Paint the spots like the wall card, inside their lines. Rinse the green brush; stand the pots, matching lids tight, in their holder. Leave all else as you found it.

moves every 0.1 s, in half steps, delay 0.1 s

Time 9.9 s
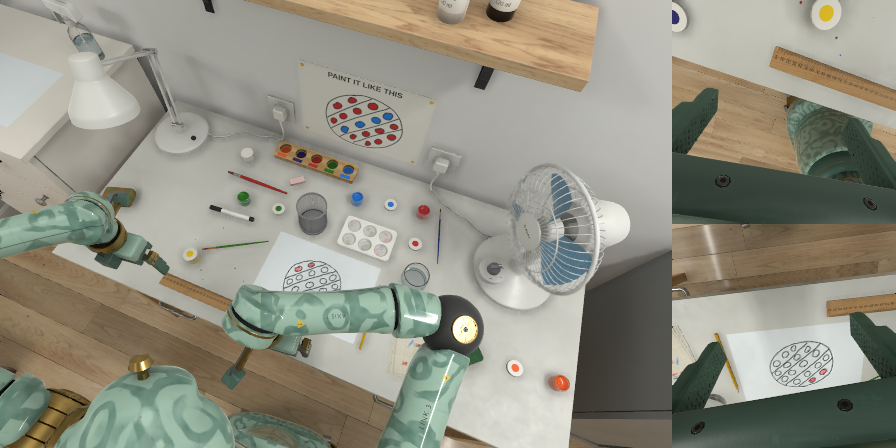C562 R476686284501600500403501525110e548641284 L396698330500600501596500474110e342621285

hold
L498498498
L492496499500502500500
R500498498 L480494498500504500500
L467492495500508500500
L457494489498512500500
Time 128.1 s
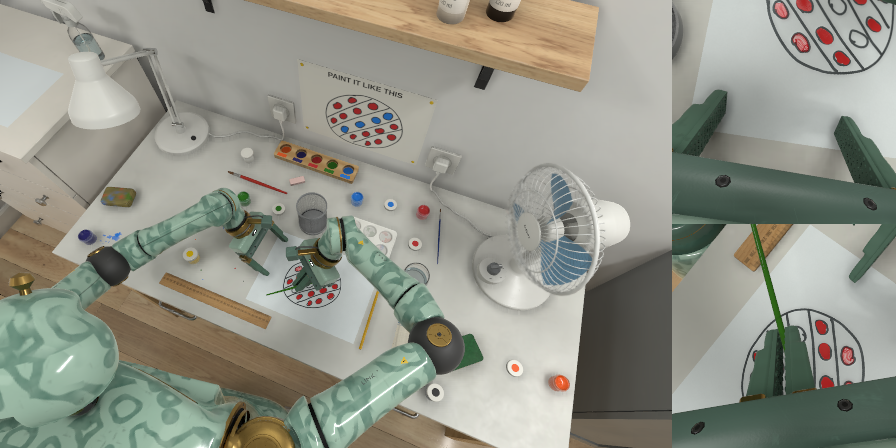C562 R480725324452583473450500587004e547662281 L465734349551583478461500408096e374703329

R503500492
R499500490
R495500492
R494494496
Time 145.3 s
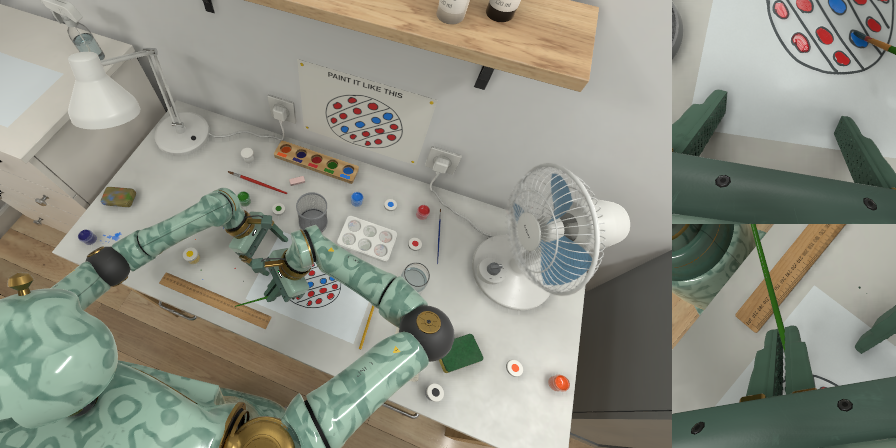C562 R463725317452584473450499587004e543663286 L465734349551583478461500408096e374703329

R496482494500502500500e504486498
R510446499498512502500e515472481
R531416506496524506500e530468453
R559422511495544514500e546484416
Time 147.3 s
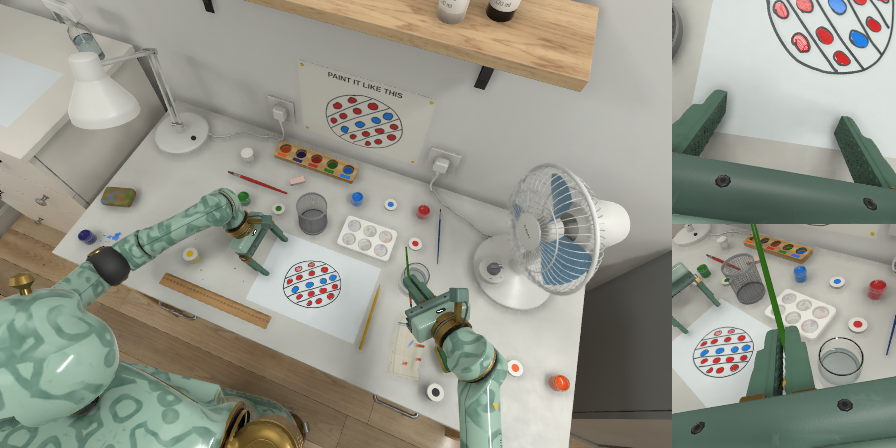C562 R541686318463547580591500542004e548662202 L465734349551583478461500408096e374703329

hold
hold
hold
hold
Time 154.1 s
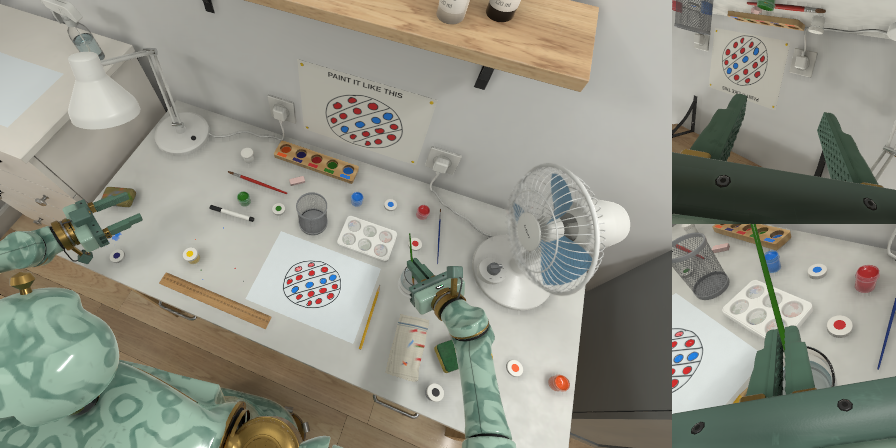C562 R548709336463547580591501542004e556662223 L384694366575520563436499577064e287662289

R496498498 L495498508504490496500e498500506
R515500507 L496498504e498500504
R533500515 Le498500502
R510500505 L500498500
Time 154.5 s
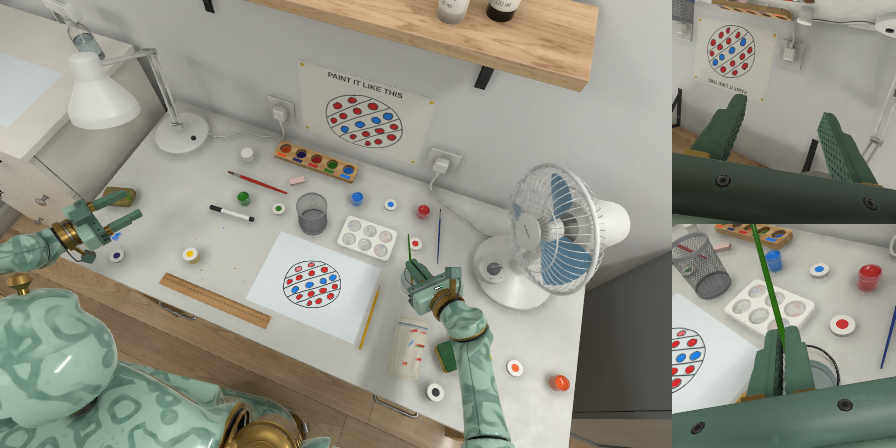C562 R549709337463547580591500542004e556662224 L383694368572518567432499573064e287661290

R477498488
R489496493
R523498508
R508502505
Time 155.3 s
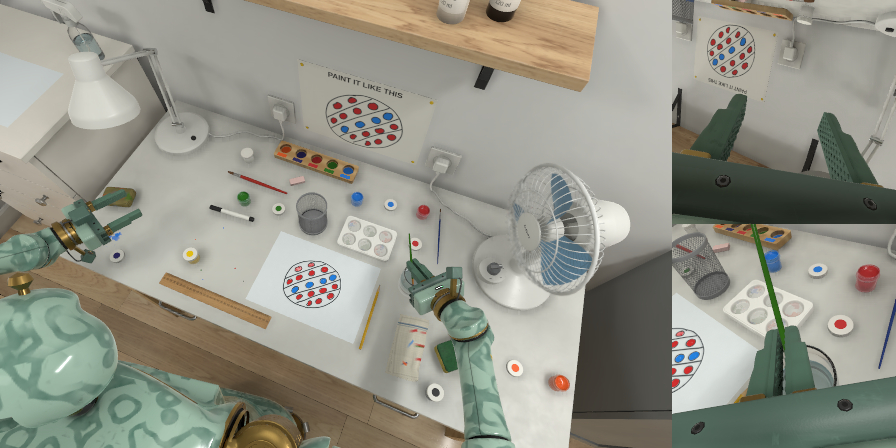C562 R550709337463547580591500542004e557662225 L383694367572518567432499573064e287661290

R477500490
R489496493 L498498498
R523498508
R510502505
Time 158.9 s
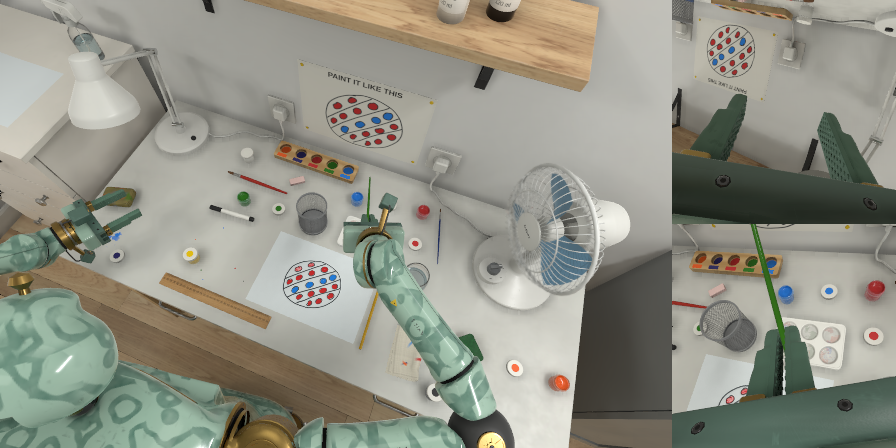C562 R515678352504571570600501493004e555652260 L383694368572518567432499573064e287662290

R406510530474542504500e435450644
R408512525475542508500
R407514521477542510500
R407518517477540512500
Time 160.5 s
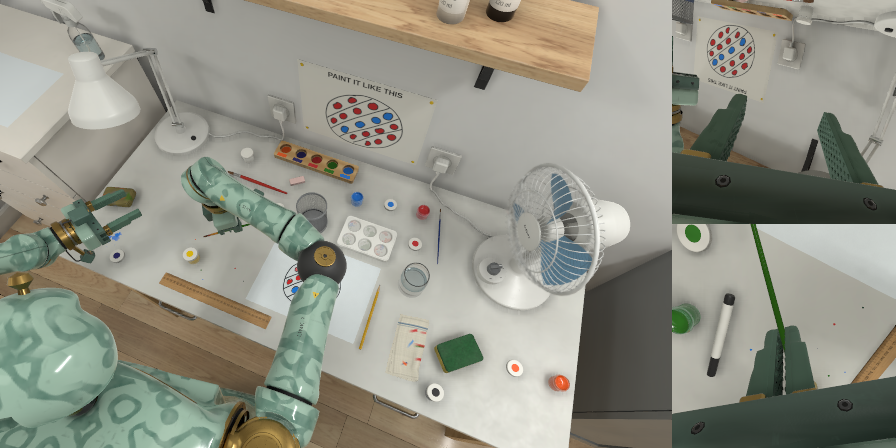C562 R438717358504600500523499403004e495670316 L382694368572518567432499573064e287661290

R482592495500510506500
R496568498e499534492
R500538500e502510498
R502516500e504502498
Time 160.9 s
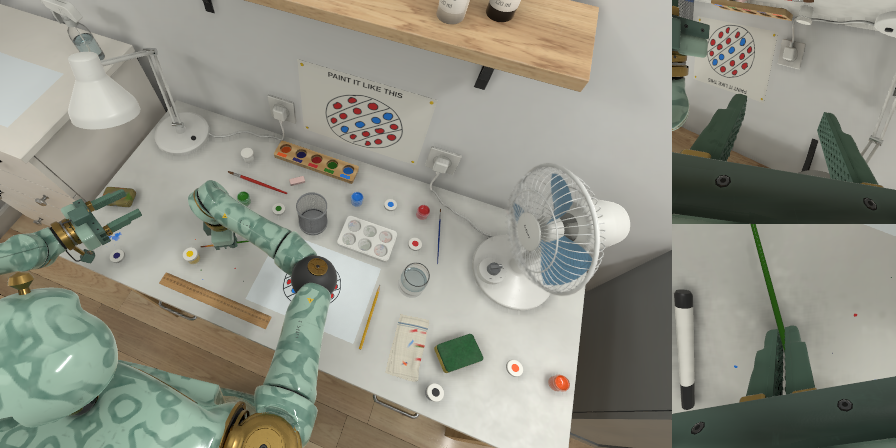C562 R434733357500600499516499401004e494679315 L382694368572518567432499573064e287662290

R502508500500500502517
R500504500
R500500500
R506464496
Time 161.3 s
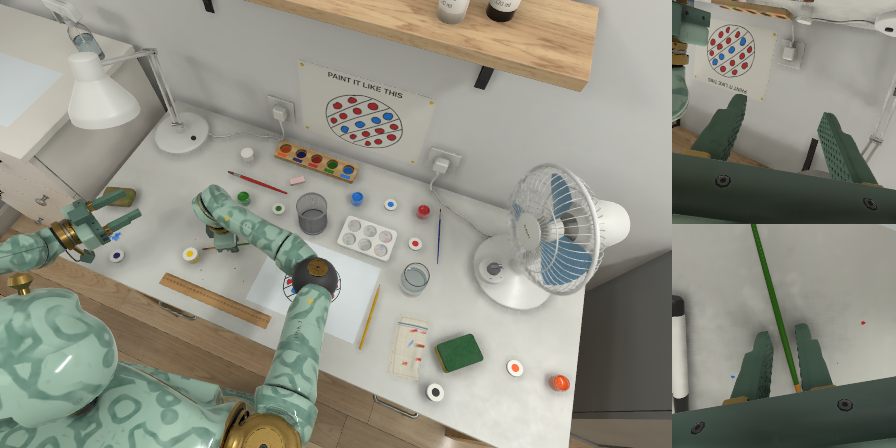C562 R434736357499600499516500401021e494679314 L382694368572518567432499573064e287662290

R517416489
R548416472
R583454453500500500530
R604482442
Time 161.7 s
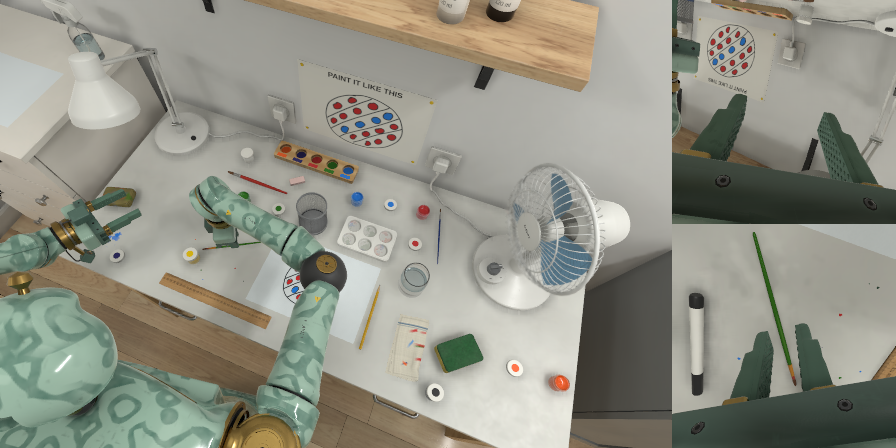C562 R441723353499600500516500401021e507672312 L382694368572518567432499573064e287662290

R611492437
R611494435
R609496435
R611496435
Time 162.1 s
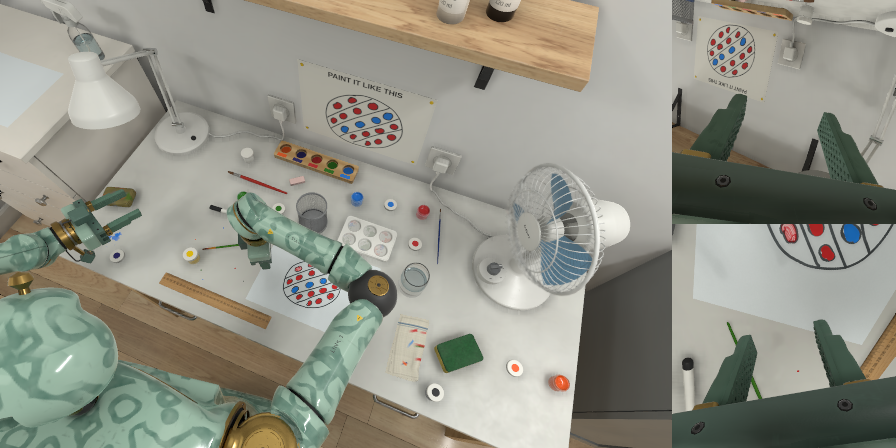C562 R465721340499600501516501401051e530671299 L382694368572518567432499573064e287662290

R611498435
R609496437
R609496437
R611496437
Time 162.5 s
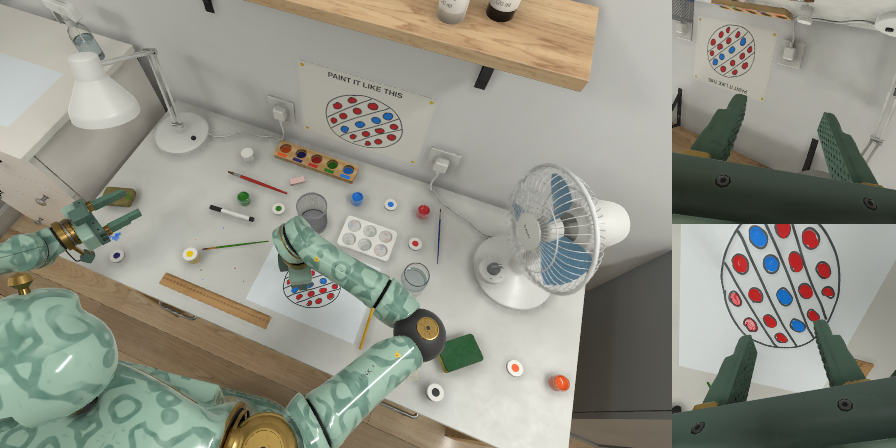C562 R488720327499600500516501401051e548669278 L382694368572518567432499573064e287662290

R611496435500500498500
R609496435
R609496437
R611494437
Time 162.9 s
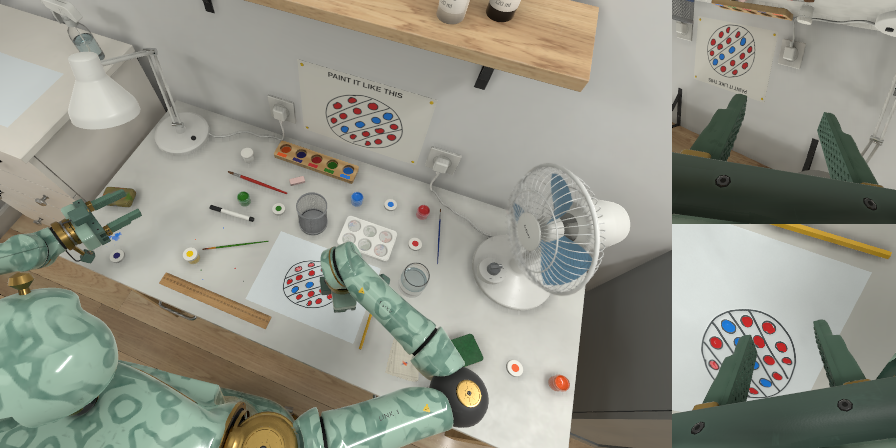C562 R512719314499600501516501401051e557664251 L382694368572518567432499573064e287662290

R609494435
R609496437
R608496439
R577496456
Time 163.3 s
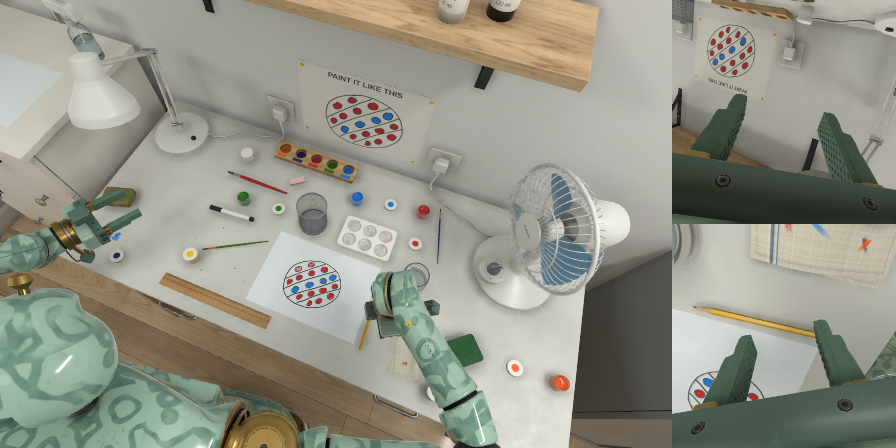C562 R533718302499600500516501401051e558660233 L382694367572518567432499573064e287662290

R533498481
hold
hold
hold
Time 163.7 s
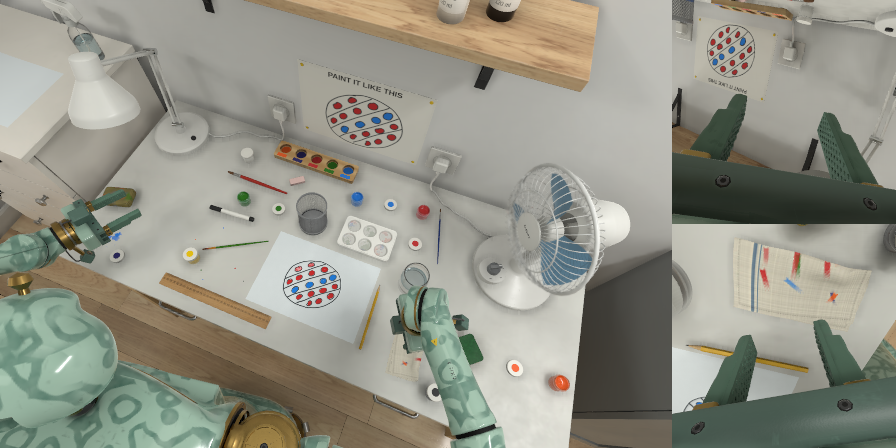C562 R543718297499600500516500401051e556658225 L382694368572518567432499573064e287662290

R498498498
B501498498
B503489490
R502500500 B507475477
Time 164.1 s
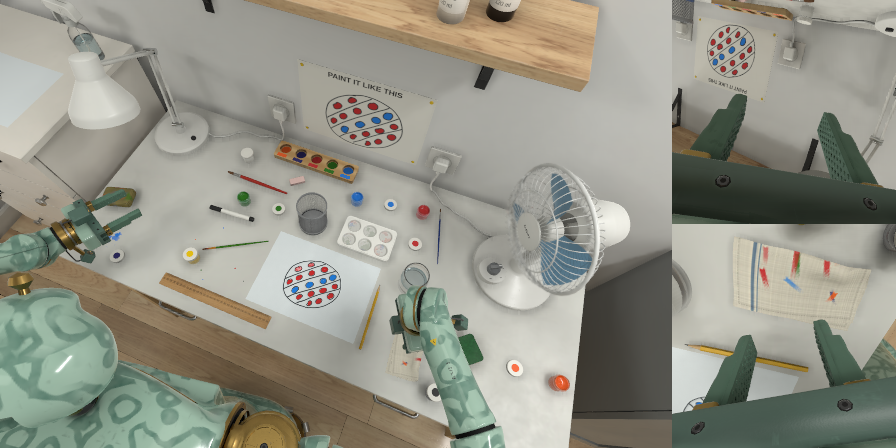C562 R543718297499600500515500401051e557658225 L383694368572518567432499573064e288662290

B510461464
B512451455
B513448452
B512451455
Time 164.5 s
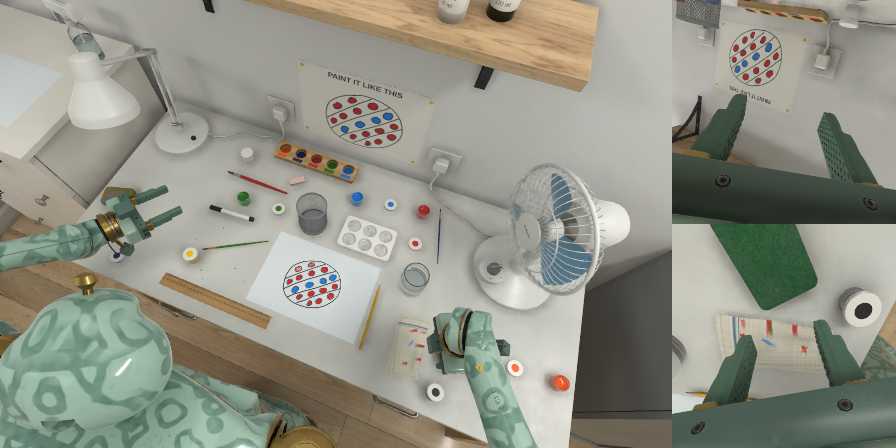C562 R566718284499600500506500400051e572658211 L413694371578518560440499580064e310662302

B510460462
B507473475
B503488489
hold
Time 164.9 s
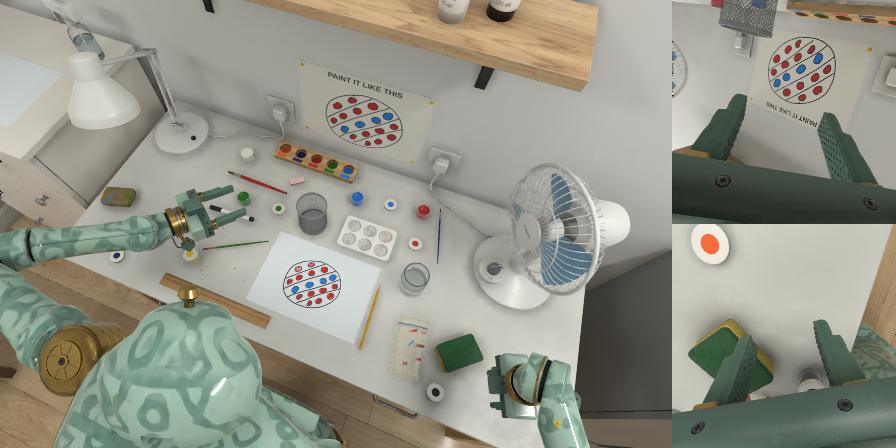C562 R591718266499600500494500400051e588658193 L449694370585518550449499586064e339661314

hold
hold
hold
hold
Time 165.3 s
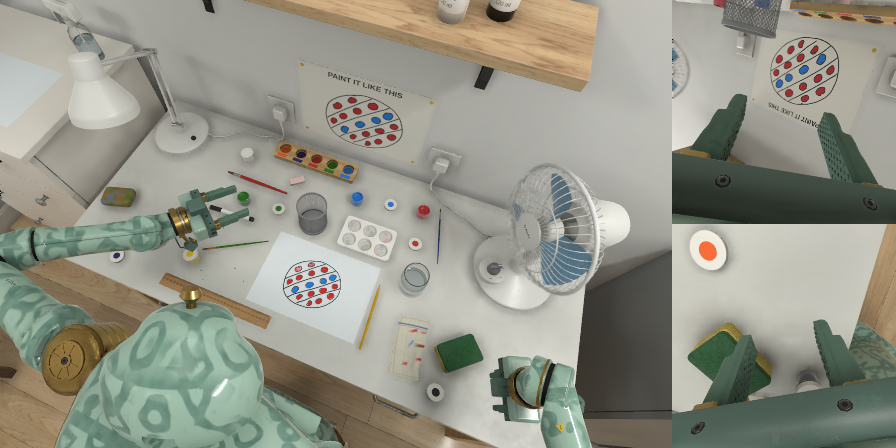C562 R590718267499600500494500400051e588658193 L449694370585518550449499586064e339662314

hold
R546498526500478500500
R590504551500460498500
R595524555500458498500
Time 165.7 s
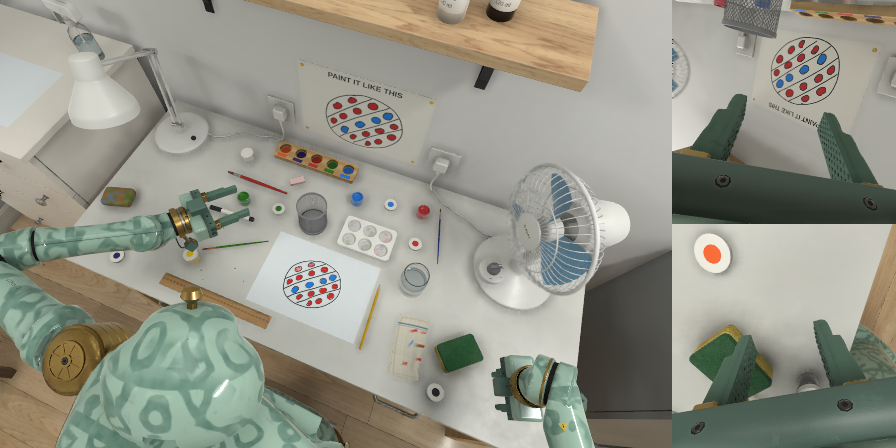C562 R594718269499600500500500400051e589658196 L448694370585518550449499586064e339662314

R574536544500464498500
R542526525500480498500
hold
R502500500502498498500
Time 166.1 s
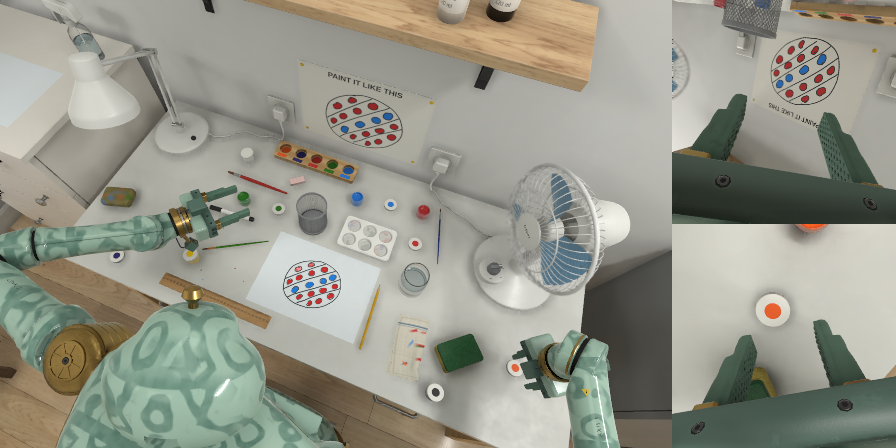C562 R610724278499600499525500403051e593663207 L449694370585518550449499586064e339662314

hold
hold
R503526510
R508550519
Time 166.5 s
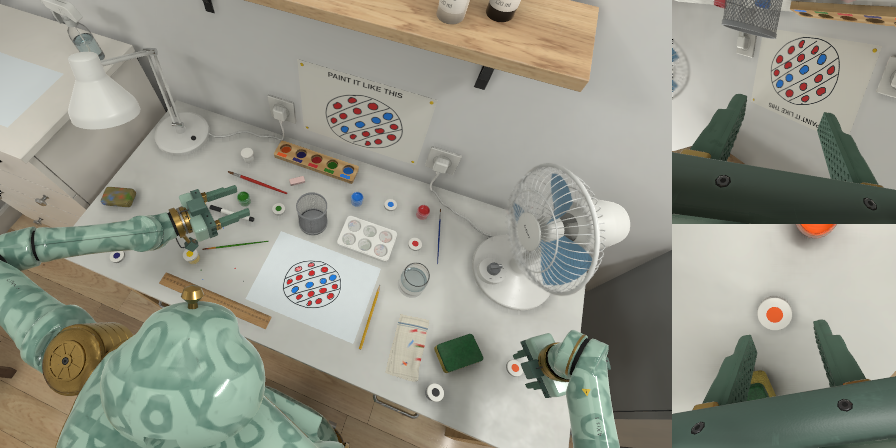C562 R610724278500600500525500403051e592663207 L449694370585518550449499586064e339662314

R505554516
R502542504
R500526498
R500514498500500500492
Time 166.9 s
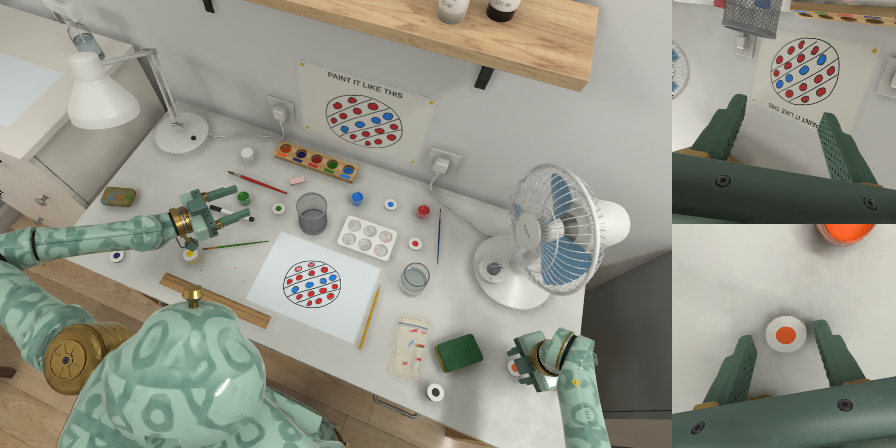C562 R611734281500600500525500403051e593666211 L449694370585518550449499586064e339662314

hold
hold
hold
R498500500500500500460
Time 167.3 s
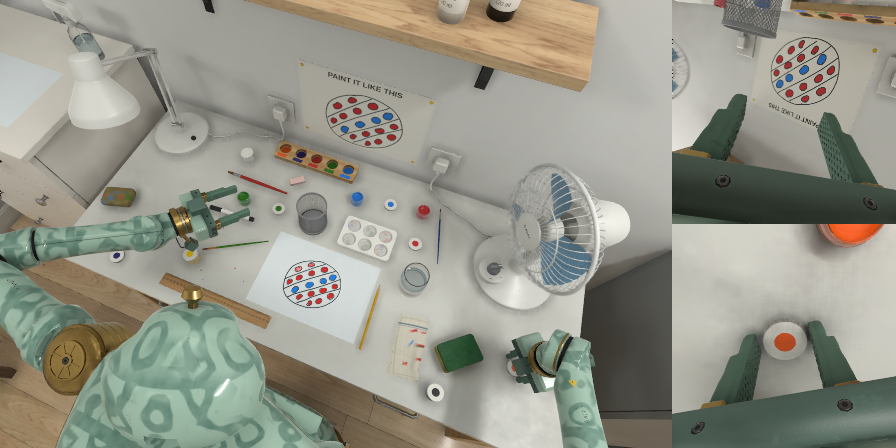C562 R611736281500600500525500403043e593666211 L449694370585518550449499586064e339662314

R498500500500500500460
R500500498500500500490
R500500498500500500490
R502492498500498500490
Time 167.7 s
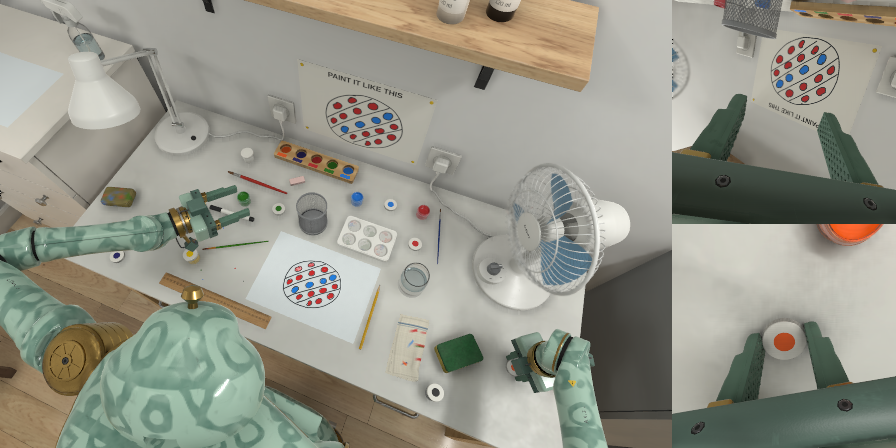C562 R611736281500600500525500403037e593666211 L448694370585518550449499586064e339662314

R508458495500480500500
R517426491500458500500
R527440486500434500500
R537472483500414500500
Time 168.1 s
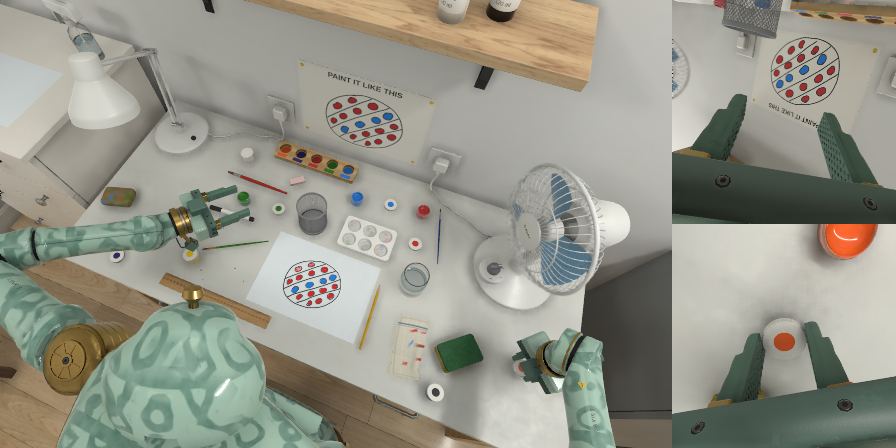C562 R613726280500600500546500411037e593664209 L448694370585518550449499586064e339661314

R541490481500406498500
R540494479500404498500
R540494479500402498500
R543496481500402498500
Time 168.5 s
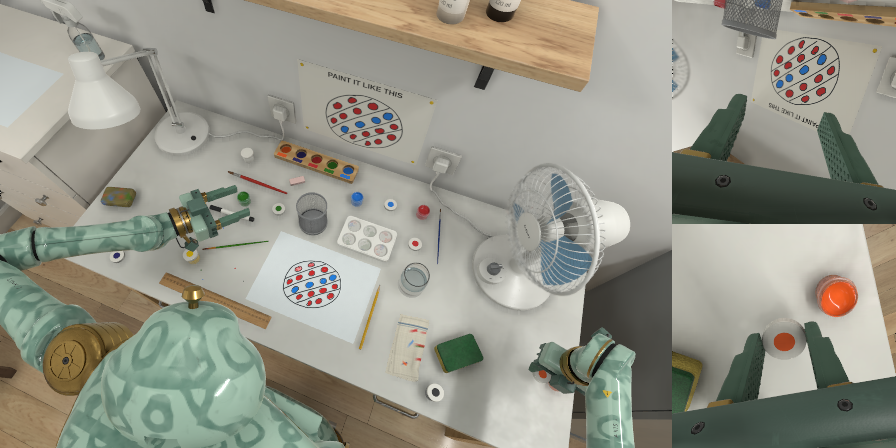C562 R622724276500600500592500462037e593663209 L449694370585518550449499586064e339662314

R541498481500404498500
R541496481500404500500
R540494479500402500500
R541496481500402498500
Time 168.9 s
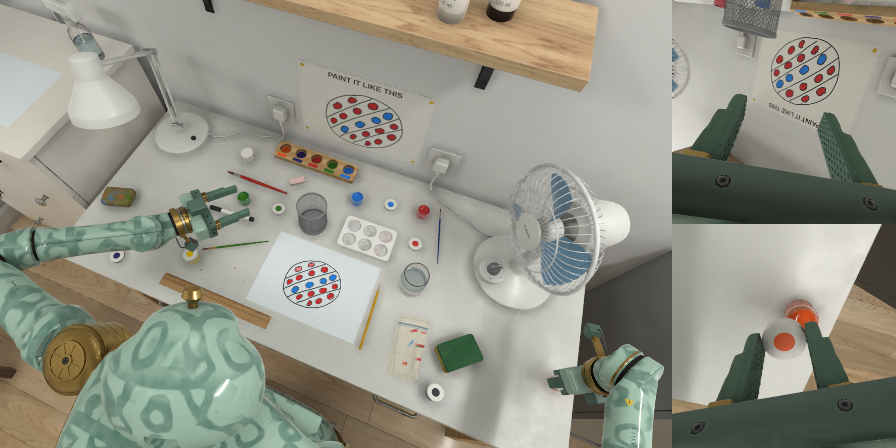C562 R631723272499600501595501533037e593663210 L449694370585518550449499586064e339662314

R541496481500404498500e503492510
R537496481500410498500
R523496488500442498500
hold
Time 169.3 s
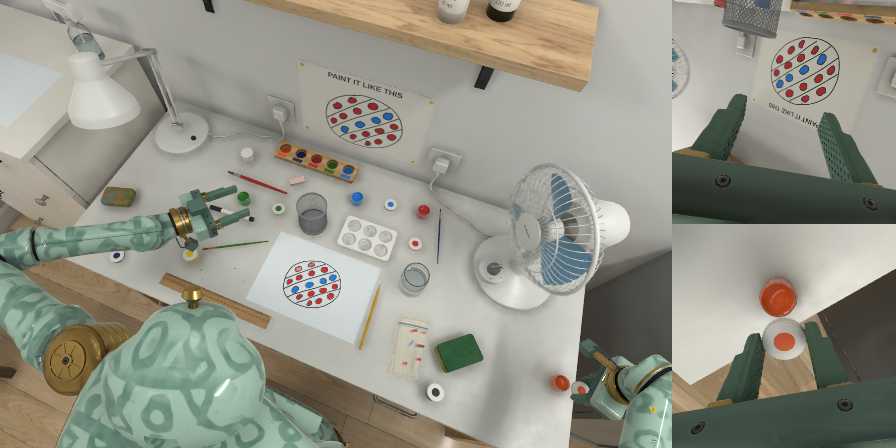C562 R639722268500600501558500581037e593662211 L449694370585518550449499586064e339662314

hold
hold
hold
hold
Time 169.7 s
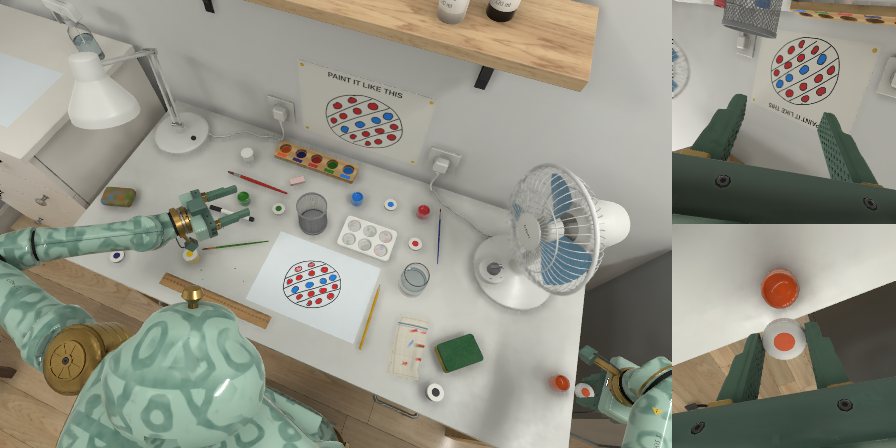C562 R640722268500600500551500586037e593662211 L449694370585518550449499586064e339662314

R498498498
hold
hold
R500498500
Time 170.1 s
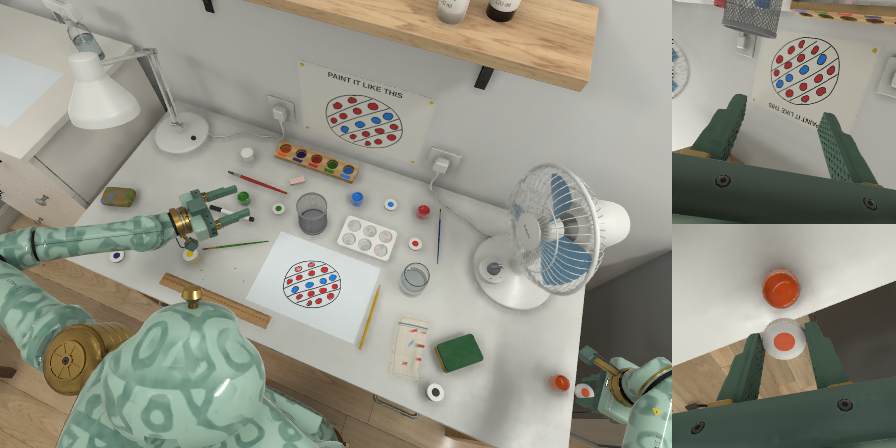C562 R640722268500600500551500586037e593662211 L449694370585518550449499586064e339662314

hold
R498500502
R487506509
R475514518
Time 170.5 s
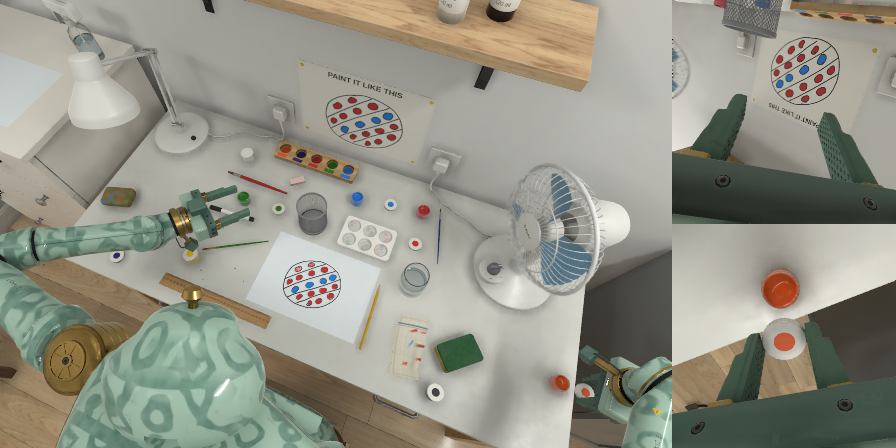C562 R640722268500600500551500586037e593662211 L449694370585518550449499586064e339662314

R470518522
R472518522
R483516513
R494512504
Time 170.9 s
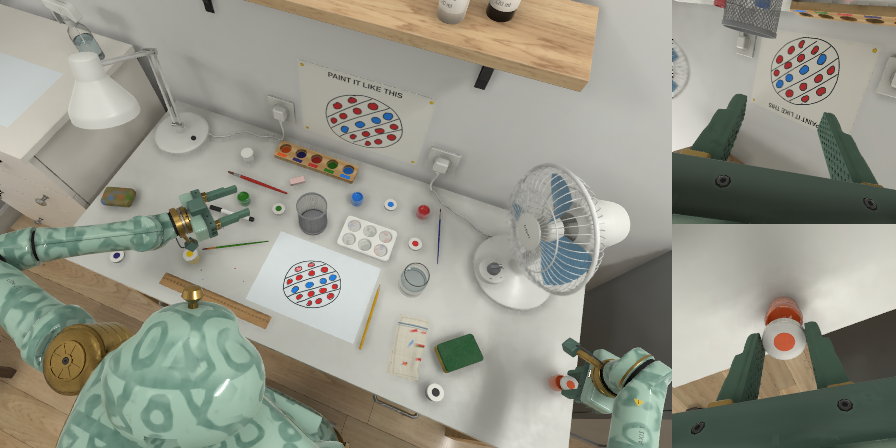C562 R634726273500600500551500586037e593663212 L449694370585518550449499586064e339662314

R500512500
R500512500
hold
hold
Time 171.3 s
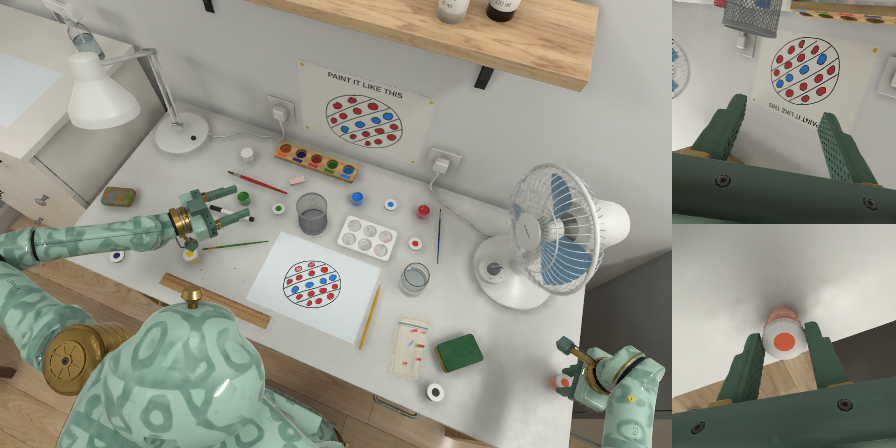C562 R633728273500600500551500586037e593663212 L448694370585518550449499586064e339662314

hold
R500508500500542500500
R500508500500584500500
R502508500500602500500
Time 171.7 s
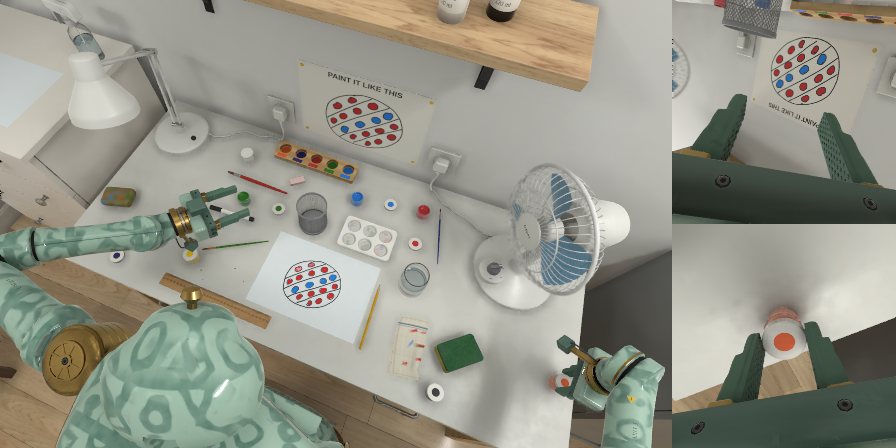C562 R633728273500600500568500574037e593664212 L448694370585518550449499586064e339662314

R504508500502604500500
R502504500502604500500
R500504500500604500500
R500504500500604500500
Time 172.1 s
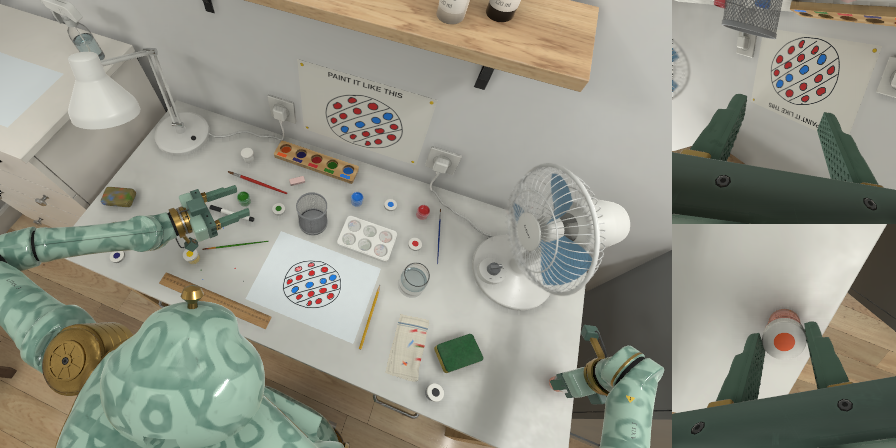C562 R634729273500600500600500506037e593664213 L448694370585518550449499586064e339662314

R500504500502604500500
R502504500502602500500
R502504500500602502500
R500504500500604502500
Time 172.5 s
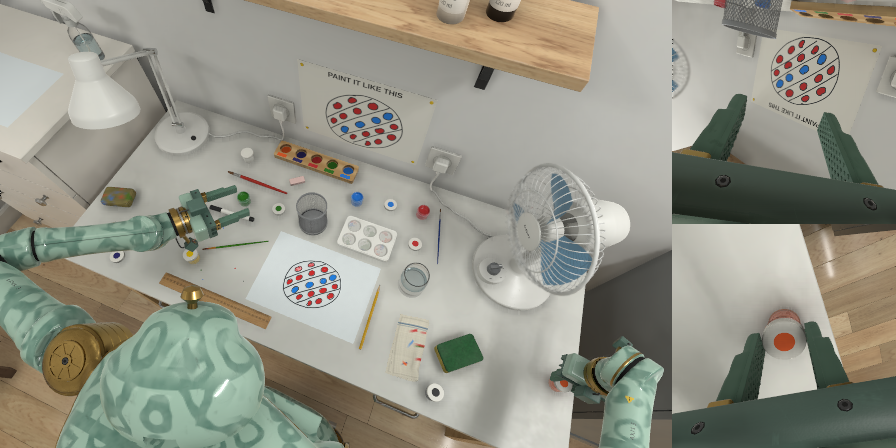C562 R634729273500600500576500435037e593665213 L448694370585518550449499586064e339662314

R500504498500604500500
R500504498502604500500
R500504498502604500500
R500504498500604502500e500496500
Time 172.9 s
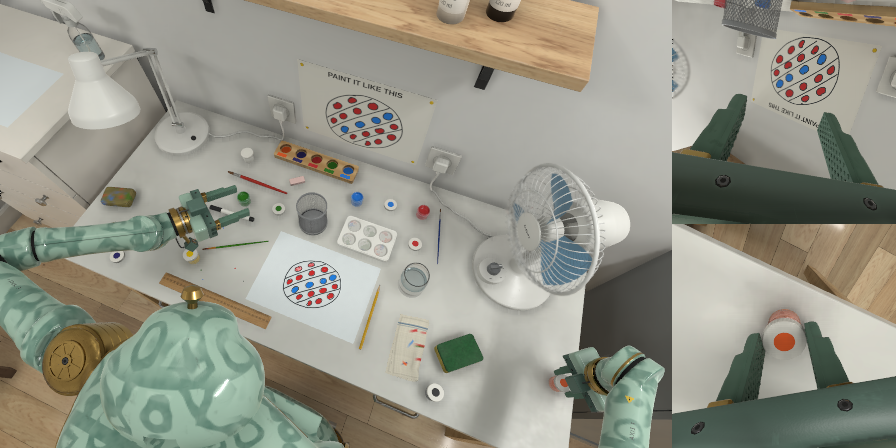C562 R634729273500600500509500400037e593666212 L448694370585518550449499586064e339662314

R498504500500604502500
R498504500500604502500
R498504498502602500500
R500504498502602500500
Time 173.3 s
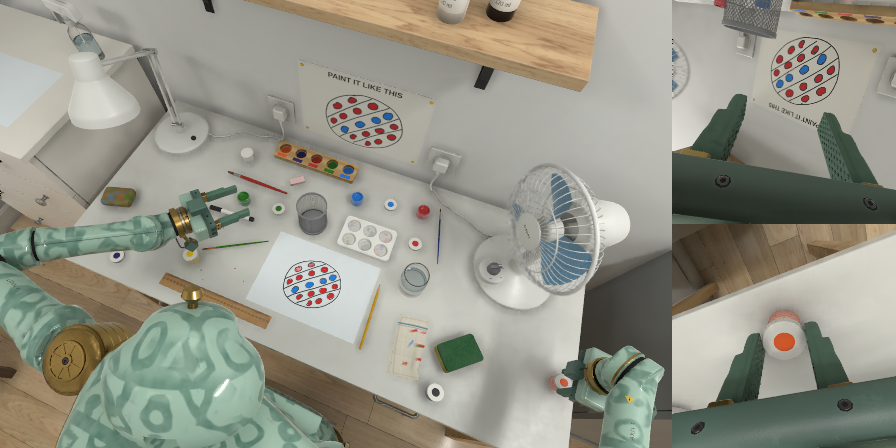C562 R634729273500600500437500423037e593665212 L448694370585518550449499586064e339662314

R500504498500604502500
R498504500500604502500
R498504500502604502500
R498504500502604500500
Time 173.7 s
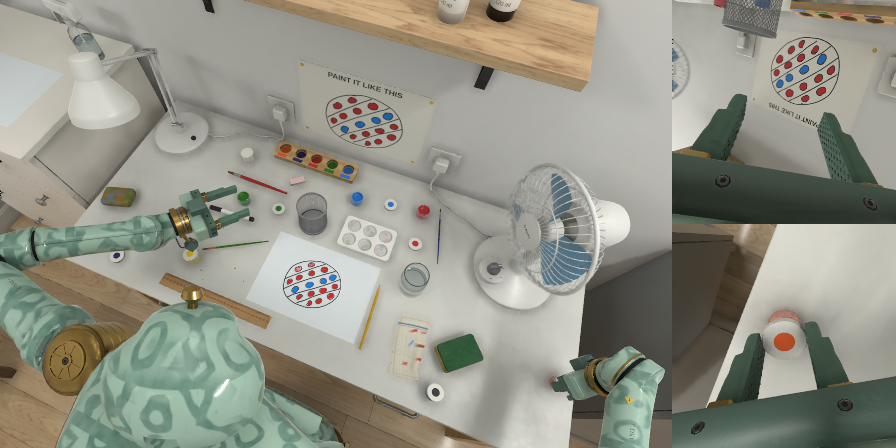C562 R634729272500600500402500479037e593666212 L448694370585518550449499586064e339662314

R498504500500596500500
R498504500500560502500
hold
R500504500500504500500
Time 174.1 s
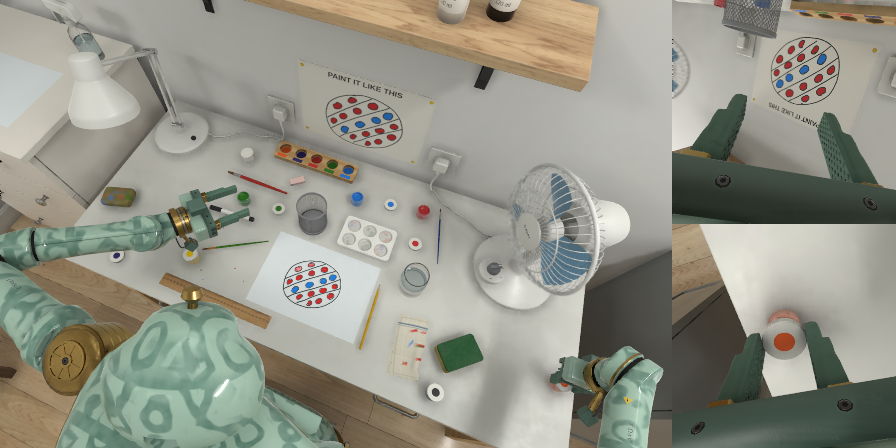C562 R633729272500600500410500543037e593667212 L448694370585518550449499586064e339662314

hold
hold
hold
hold
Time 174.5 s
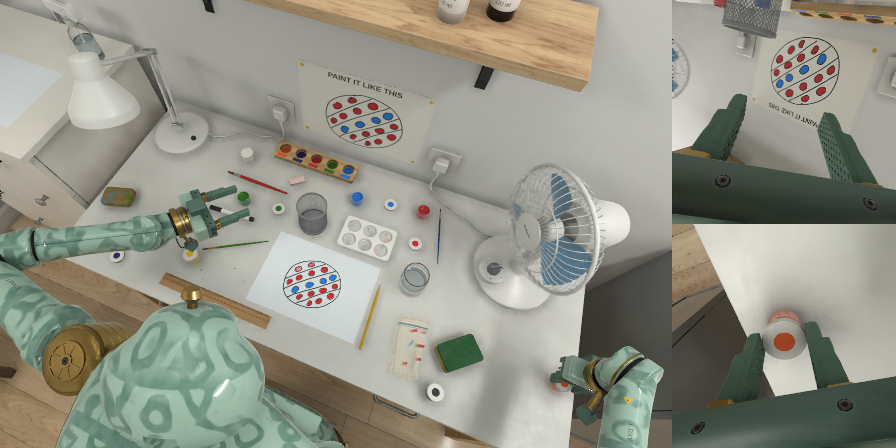C562 R633729272500600500410500543037e593667212 L448694370585518550449499586064e339662314

hold
hold
hold
hold
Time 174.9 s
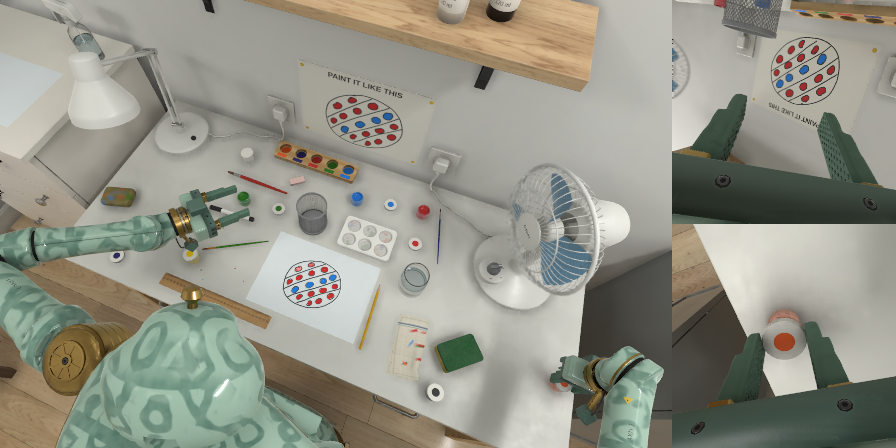C562 R633729272500600500410500543037e593667212 L448694370585518550449499586064e339662314

hold
hold
hold
hold
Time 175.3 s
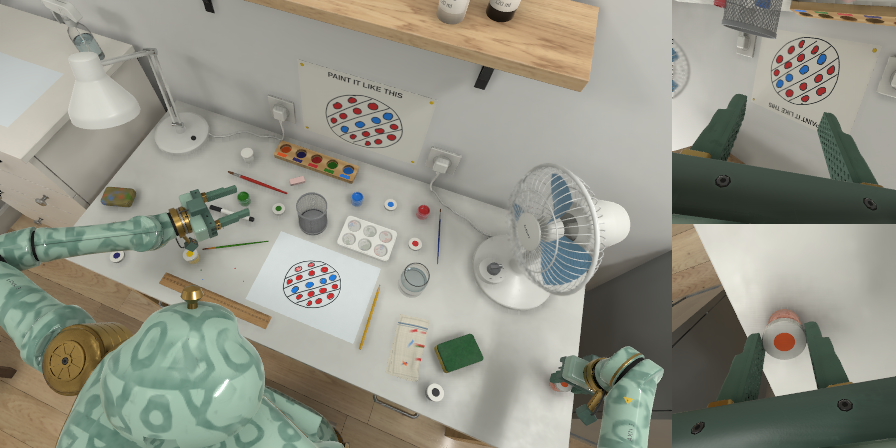C562 R633729272500600500410500543037e593667212 L448694370585518550449499586064e339662314

hold
hold
hold
hold
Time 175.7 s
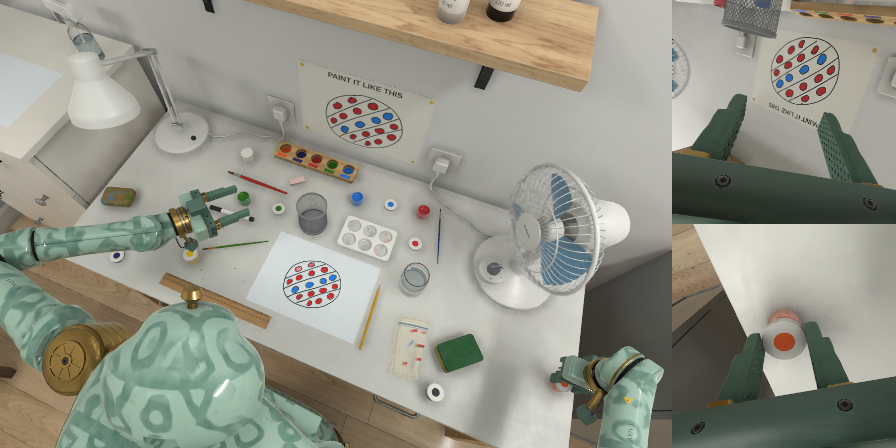C562 R633729272500600500410500543037e593667212 L448694370585518550449499586064e339662314

hold
hold
hold
hold
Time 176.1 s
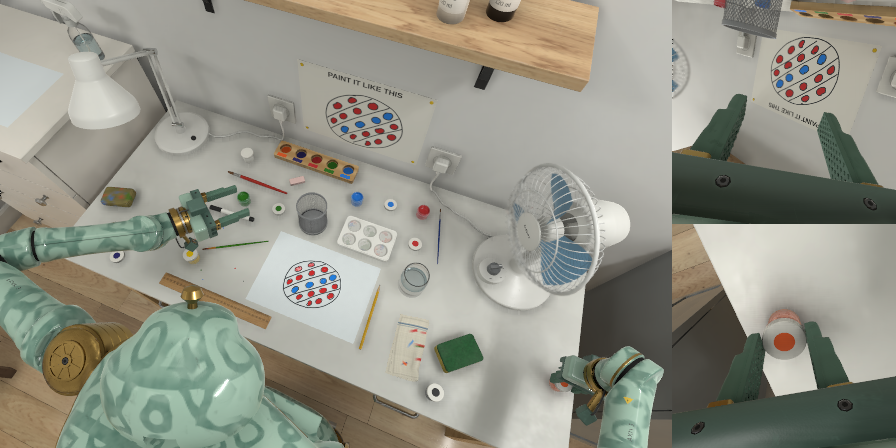C562 R633729272500600500410500543037e593667212 L448694370585518550449499586064e339662314

hold
hold
hold
hold
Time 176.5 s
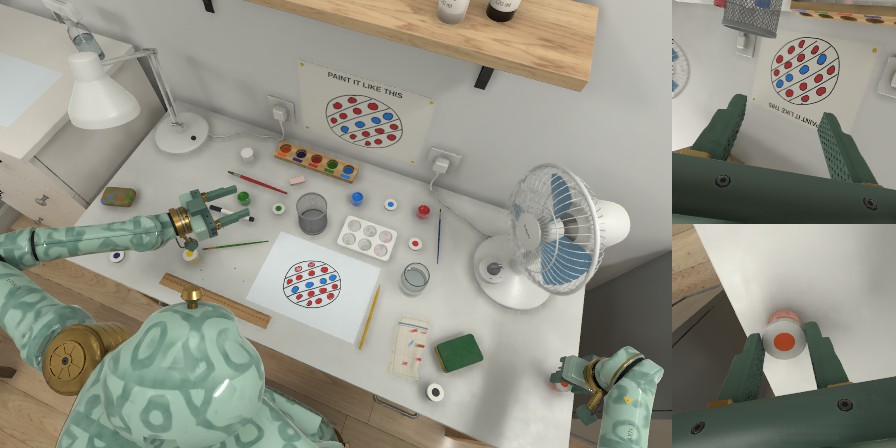C562 R633729272500600500410500543037e593667212 L448694370585518550449499586064e339662314

hold
hold
hold
hold
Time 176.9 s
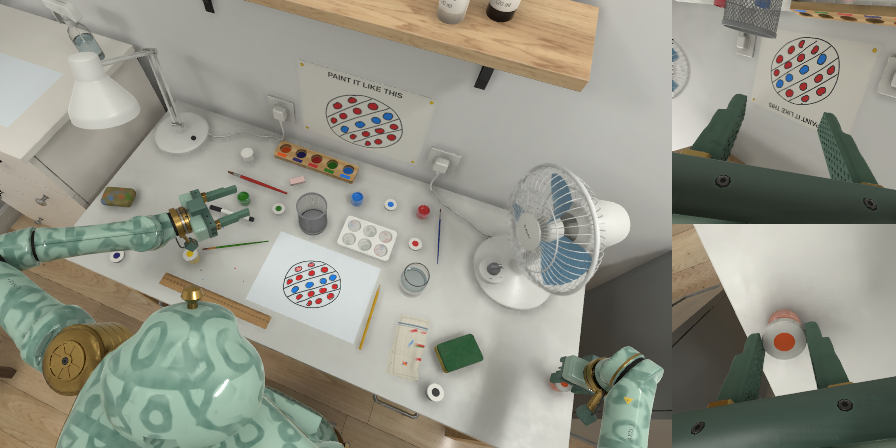C562 R633729272500600500410500543037e593667212 L448694370585518550449499586064e339662314

R496466498500498500500 L546504474500514500500
R490430495500490500500 L592510447500528500500
R462424481500462500500 L609512435500532500500
R431440467500430500500 L605512435500532500500
